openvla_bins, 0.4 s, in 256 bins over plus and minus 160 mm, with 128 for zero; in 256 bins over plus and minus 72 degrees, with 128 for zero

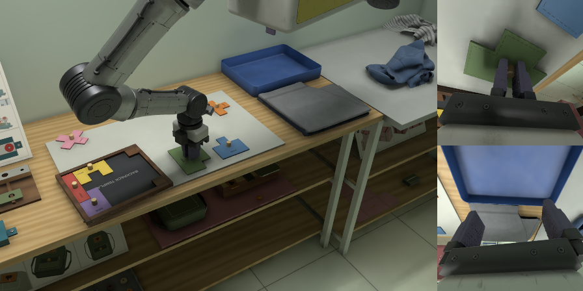R 221 -428 1590, -1 80 60, 71 -42 56, 94. L -79 21 1290, -1 80 60, 75 40 -53, 12. Base. Camera 826, 1 -80 -60

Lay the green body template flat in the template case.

128 128 128 128 128 128 255 118 112 106 128 118 120 1 128 128 128
